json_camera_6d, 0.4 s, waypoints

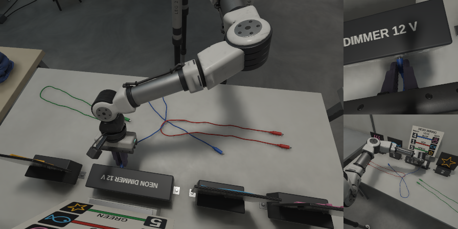R -166 156 576, -1 80 60, -99 -10 11, 11. Base. Camera 626, -5 -46 -89
{"arm": {"position": [-0.166, 0.156, 0.576], "rotation": [-0.144, 0.590, -0.795, -0.989, -0.097, 0.108], "gripper": 0.011}, "base": [0.000, 0.000, 0.000]}

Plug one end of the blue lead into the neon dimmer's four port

{"arm": {"position": [-0.167, 0.166, 0.572], "rotation": [-0.144, 0.580, -0.802, -0.989, -0.097, 0.108], "gripper": 0.000}, "base": [0.000, 0.000, 0.000]}
